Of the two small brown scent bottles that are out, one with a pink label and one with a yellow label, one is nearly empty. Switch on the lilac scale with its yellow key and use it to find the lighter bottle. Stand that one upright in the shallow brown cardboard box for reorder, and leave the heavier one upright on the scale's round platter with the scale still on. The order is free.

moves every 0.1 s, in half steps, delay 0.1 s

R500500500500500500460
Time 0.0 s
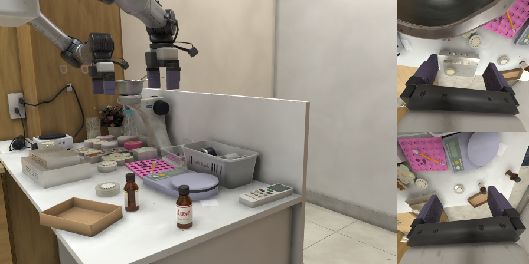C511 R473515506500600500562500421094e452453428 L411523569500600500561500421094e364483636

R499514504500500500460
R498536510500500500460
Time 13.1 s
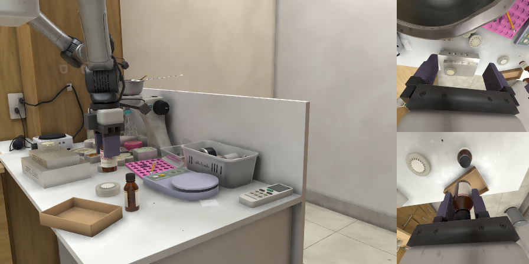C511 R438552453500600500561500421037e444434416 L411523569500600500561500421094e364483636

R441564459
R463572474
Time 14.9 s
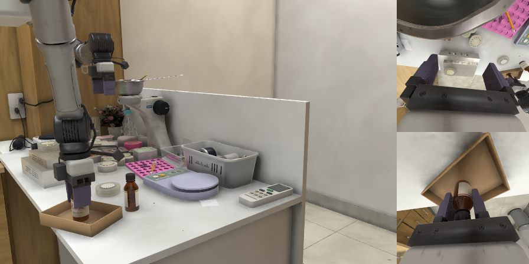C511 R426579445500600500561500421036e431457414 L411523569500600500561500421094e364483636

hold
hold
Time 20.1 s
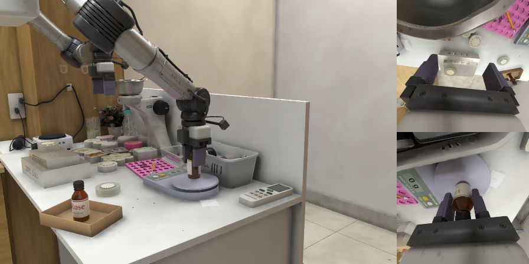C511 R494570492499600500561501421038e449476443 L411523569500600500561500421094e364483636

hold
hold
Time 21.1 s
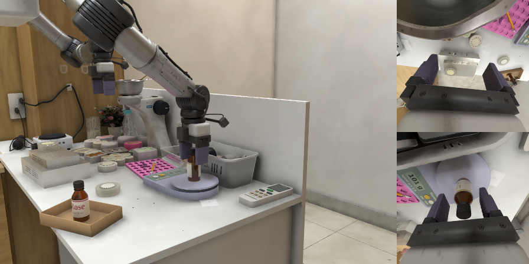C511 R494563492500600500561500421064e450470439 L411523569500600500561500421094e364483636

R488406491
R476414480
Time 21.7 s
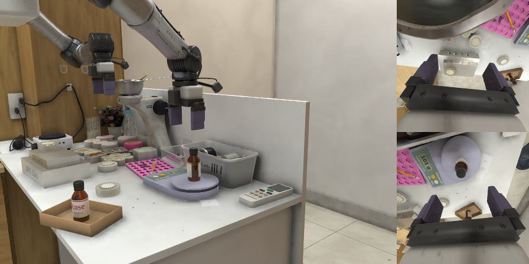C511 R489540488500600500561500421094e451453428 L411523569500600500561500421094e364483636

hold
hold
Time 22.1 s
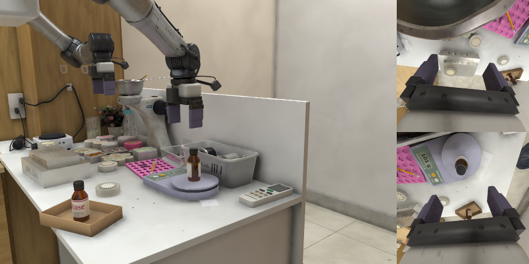C511 R488540487500600500561500421094e451452427 L411523569500600500561500421094e364483636

hold
hold
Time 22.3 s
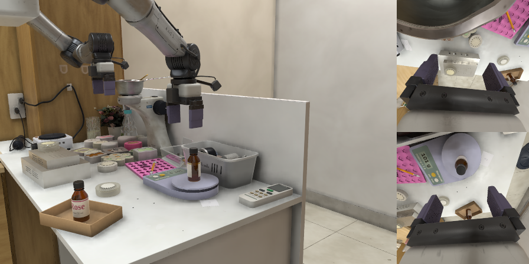C511 R488540487500600500561500421094e451453427 L411523569500600500561500421094e364483636

hold
hold
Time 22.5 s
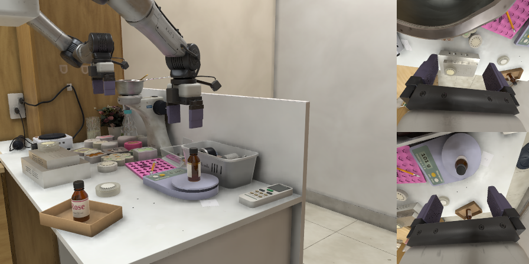C511 R488540487500600500561500421094e451453427 L411523569500600500561500421094e364483636

done
